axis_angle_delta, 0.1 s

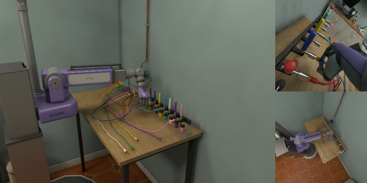R 589 -192 101, 4 12 -99, -14 -98 -12, 0, tips 16 38 104, 19 57 103, 7 32 70, -8 28 64, -17 31 57. Base. Camera -190 -1332 742, 49 79 -36, 85 -53 0

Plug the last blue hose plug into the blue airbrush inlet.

position: 0.3 0.0 0.0; rotation: -0.15 -0.43 0.89 0.1; thumb: 0.5 2.5 -2.0; index: 0.5 -2.2 -1.9; middle: 0.0 0.0 0.1; ring: 0.0 0.0 -0.1; little: 0.1 0.0 0.1
base: 0.0 0.0 0.0
